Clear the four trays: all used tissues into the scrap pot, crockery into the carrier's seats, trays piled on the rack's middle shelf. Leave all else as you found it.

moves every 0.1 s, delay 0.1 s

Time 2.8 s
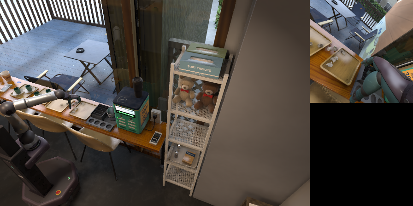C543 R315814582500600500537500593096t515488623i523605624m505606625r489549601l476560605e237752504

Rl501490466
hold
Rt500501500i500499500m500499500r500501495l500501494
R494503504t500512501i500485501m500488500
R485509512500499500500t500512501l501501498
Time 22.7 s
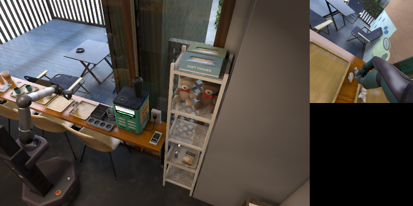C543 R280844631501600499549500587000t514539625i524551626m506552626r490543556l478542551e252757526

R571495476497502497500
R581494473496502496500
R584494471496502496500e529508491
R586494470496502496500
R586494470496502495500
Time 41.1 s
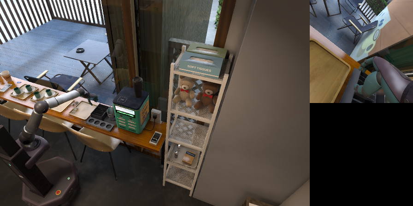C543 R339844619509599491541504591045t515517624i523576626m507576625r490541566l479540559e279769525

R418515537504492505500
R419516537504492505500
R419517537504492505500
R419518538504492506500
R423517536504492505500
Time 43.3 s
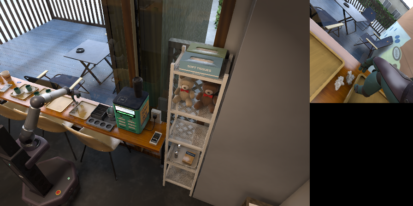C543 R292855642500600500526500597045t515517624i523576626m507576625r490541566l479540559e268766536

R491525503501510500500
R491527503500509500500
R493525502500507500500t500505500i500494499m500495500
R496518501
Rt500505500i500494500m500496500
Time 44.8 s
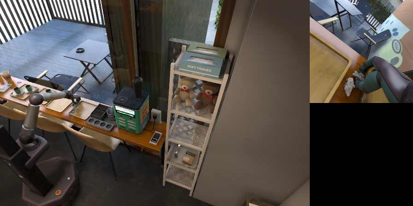C543 R288867643500600500537500593017t515529625i524559626m506561625r490541566l479540559e263767544

R500500500t500506500i500494500m500494500
Rt500507499i500493499m500494499
Rt501506499i500492499m500493499
Rt501503499i499492498m500493499
Ri499493498m499493499
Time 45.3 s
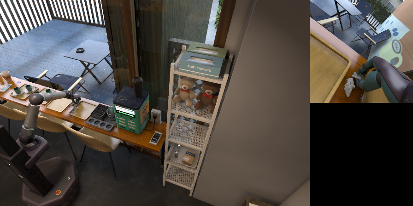C543 R289867643500600500537500593008t514531625i525553626m507555626r490541566l479540559e263767544

Rm499493499
Rt502507499m499497499
Rt502512498i499496499m500496498r500500499l500500499
R500499498t503517496i498495498m500495497r500500497l500500497
R501491499t503518495i497494497m499493496l501500497
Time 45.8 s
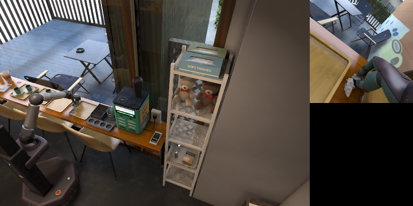C543 R289867643500600500537500593004t513531625i524548625m506551626r490541565l478540559e263767544

R503481499500502500500r500500497
R508466497500506500500i498494498r500500497l501501498e495491487
R515454492500511500500l500500498e489488483
R524446487500518500500r500500497l500500498e484486482
R529445485500521500500l500500498
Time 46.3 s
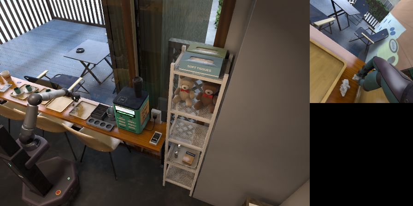C543 R292857642500600500544500590000t513536624i524547625m505550625r490541561l479540555e260764539

R523459488500518500500r500501497l500501498
R514476492l500501498
R506490496r500501498
Rl500501499
Rr499501499l500501499
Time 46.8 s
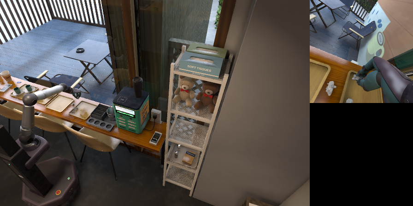C543 R299844639500600500560500580000t513536624i524546624m505550625r490542557l478541552e256762537

Rr499501499
hold
Rr500501499
R503499498
R516498492499500499500
R532497484498500498500
R551495474497499497500
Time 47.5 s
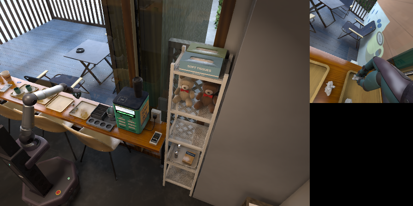C543 R301844638500600499560501580000t513536624i524546624m505550625r490543556l478542551e257762536

R565494467496499496500
R574493462495499496500
R578493461495499495500
R579493460495499495500
R579493460495499495500e534513489
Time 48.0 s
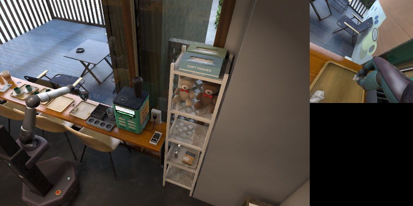C543 R328842624506600493559502581000t513536624i524546624m505550625r490543556l478542551e267764532

R578493460495499495500
R579493460495499495500
R578493460495499495500
R578493460495499495500
R577494461495499495500
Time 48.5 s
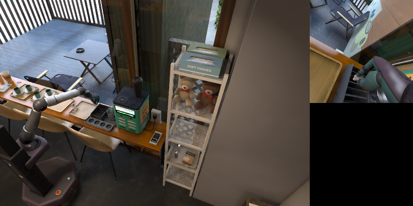C543 R359839609512598486558504582000t513536624i524546624m505550625r490543556l478542551e281771528

R573496462495499496500
R565501466496499496500
R556507472497500497500
R545514478498500498500
R534518484
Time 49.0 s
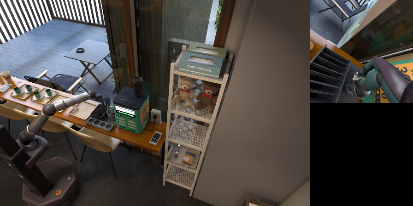C543 R386839595517597481557506582000t513536624i524546624m505550625r490543556l478542551e295783528

R521516489
R511509494
R504503498500500499500
hold
hold
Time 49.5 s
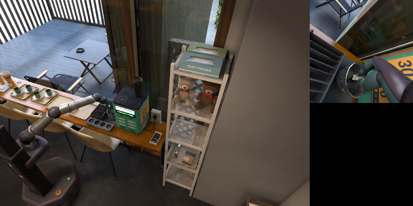C543 R394844592517596480557507582000t513536624i524546624m505550625r490543556l478542551e298788529

hold
hold
hold
R498499499
R497499499
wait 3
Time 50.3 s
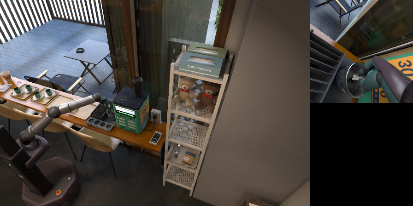C543 R394844592518596480557507582000t513536624i524546624m505550625r490543556l478542551e298787528

R499498500t503511497i498496498m500495498
R499497500t502503499i500504501m501504500r500499502l500499501
R498497500t502491500i502518502m501517500r500498506l501498505
R498497500t502483501i501529502m500519500r500499506l500499505
R498496500t501482500i500520500m500520500r500499504l500499504
Rt500489500i498513499r500500502
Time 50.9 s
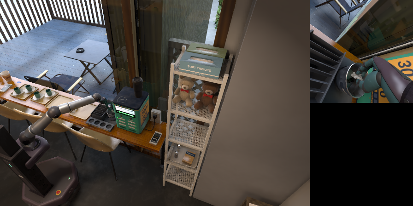C543 R393844592518596480557507582029t515524625i525569627m506567625r490541562l478540556e298787528

R498496500t500496500r500500502l500500502
Rm500502500r500500502
R498496499r500500502l501500502
Rr500500502
R499496499
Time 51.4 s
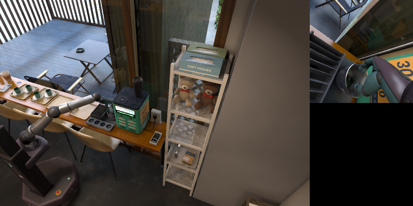C543 R393843592518596480557507582044t515517625i523576626m506576625r490541565l478540558e298787528

R498496500r500499501l500499501
R494490501
R491484501
R491484501
R493488500
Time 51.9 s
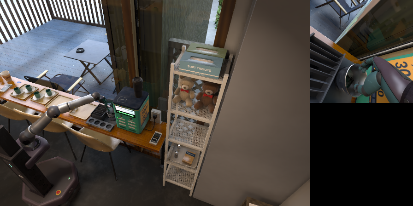C543 R392839592518596480557507582044t515517625i523577626m506576625r490540566l478539560e296785528

hold
hold
hold
hold
R485500505501501501500
R470501510502502501500e484481495
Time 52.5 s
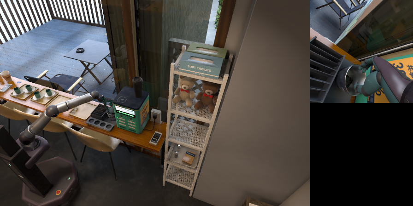C543 R391838592518596480557507582044t515517625i523577626m506576625r490540566l478539560e295784528

R449503518503504502500e472470495
R434504523504505502500e463464496
R425505527504506503500
R421506528504506503500
R420507528505506503500
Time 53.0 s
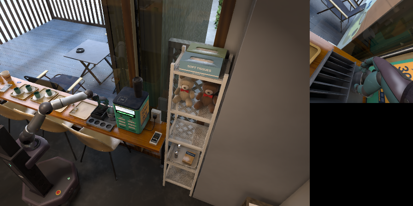C543 R369839601514598483562505579044t515517625i523577626m506576625r490540566l478539560e281771527

R420508528505506503500t500505500i500494500m500495500
R420509528505507503500
R420510528505507504500t500503500i500498500m500499500
R420511528505506504500t500507499i500497499m500497499r500500499l501500499
R421512528505506504500t500502500m500499500r500501500l501500500
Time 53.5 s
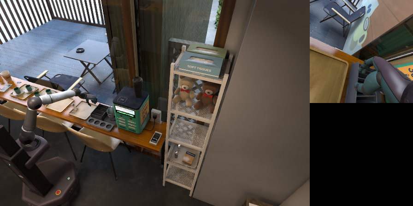C543 R337843613508599489568502573036t515522625i523572626m506572625r490540566l478539560e263762530

R421513528505506503500t500505499i500496499m500496499r500500499l500500499e468491509
R421514528505507503500t500498500i500501500m500500501r500500501l500500501
R421514528505507503500
R421515528505506503500
R421515528505506504500
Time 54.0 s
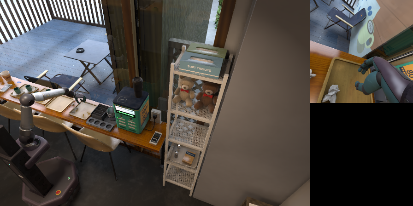C543 R306849625504600495574500567032t515524624i523570625m506571626r490540566l479539560e250759535

R425514526504506503500
R445510519503505503500
R468505511
R487502504
hold
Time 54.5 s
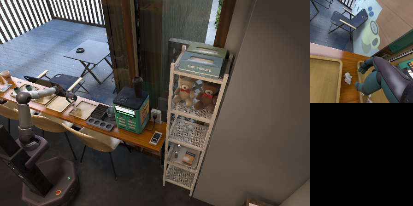C543 R283853634500600499579500562033t515523624i523571625m506571626r490540566l479539560e244759539

hold
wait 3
R501499498
R502500498
hold
hold
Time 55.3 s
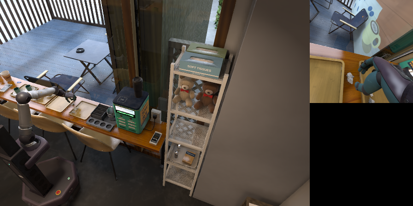C543 R282854634500600500579500562033t515523624i523571625m506571626r490540566l479539560e244759539

hold
hold
R499505501
R497511503
R494520505
R493527506
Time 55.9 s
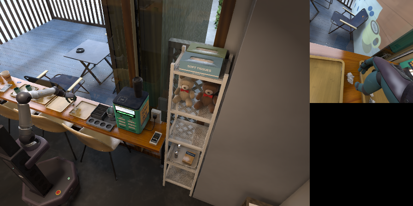C543 R282856635500600500579500562033t515523624i523571625m506571626r490540566l479539560e244760541

R494529505
R497527504t500504500i500497500m500494499
R498519502
Rt500504500i500497500m500495499e502504506
R500504499t500504500i500497500m500496500
